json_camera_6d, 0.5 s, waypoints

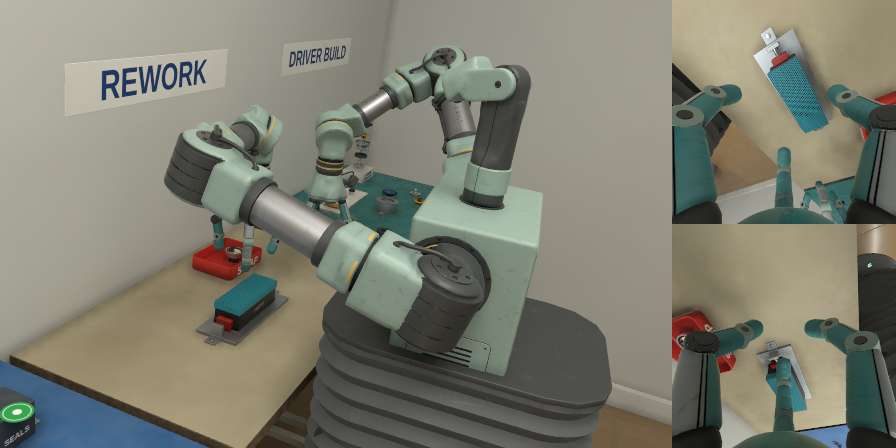R -36 24 1497, -14 92 36, 31 38 -87, 51, tips 0 -33 147, 29 16 147, -29 17 147. L -174 53 1272, -14 92 36, -92 -26 31, 98, tips 0 57 146, 49 -28 147, -50 -29 147. Base. Camera 689, 14 -93 -35
{"right": {"position": [-0.036, 0.024, 1.497], "rotation": [0.941, 0.009, 0.339, 0.310, 0.382, -0.870], "gripper": 0.051, "thumb": [0.000, -0.033, 0.147], "index": [0.029, 0.016, 0.147], "middle": [-0.029, 0.017, 0.147]}, "left": {"position": [-0.174, 0.053, 1.272], "rotation": [-0.376, 0.286, -0.881, -0.916, -0.256, 0.308], "gripper": 0.098, "thumb": [0.000, 0.057, 0.146], "index": [0.049, -0.028, 0.147], "middle": [-0.050, -0.029, 0.147]}, "base": [0.000, 0.000, 0.000]}

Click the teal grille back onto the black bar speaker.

{"done": true}
